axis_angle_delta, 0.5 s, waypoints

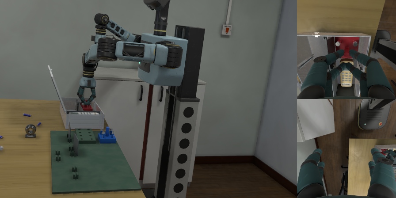R 272 -420 272, 0 0 -100, 0 100 0, 112, tips 19 -66 131, 19 66 131, -19 66 131, -19 -66 131. L 371 -138 67, 1 1 -100, -100 -4 -1, 8, tips 19 12 130, 19 -12 131, -19 -6 131, -19 4 131. Base. Camera 623 1634 525, -31 -92 -23, -95 29 10

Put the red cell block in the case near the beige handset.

right position: 0.0 0.0 0.0; rotation: -0.99 0.08 -0.13 0.1; thumb: 0.0 0.0 0.0; index: 0.0 0.0 0.0; middle: 0.0 0.0 0.0; ring: 0.0 0.0 0.0
left position: 0.0 0.0 -0.6; rotation: -0.25 -0.96 -0.10 0.3; gripper: 0.0; thumb: 0.0 -0.1 0.0; index: 0.0 0.2 -0.1; middle: 0.0 0.1 -0.1; ring: 0.0 -0.1 -0.1
base: 0.0 0.0 0.0
